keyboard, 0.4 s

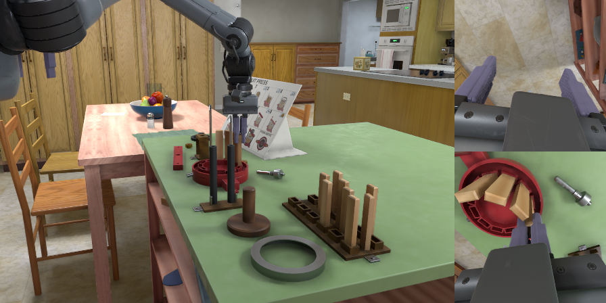R 35 263 1091, 0 100 -1, 100 0 6, 8. L -545 82 1132, 0 100 0, 98 0 -20, 94. Base. Camera 380, 0 27 96, 100 0 0

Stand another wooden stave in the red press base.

R> r1 z10
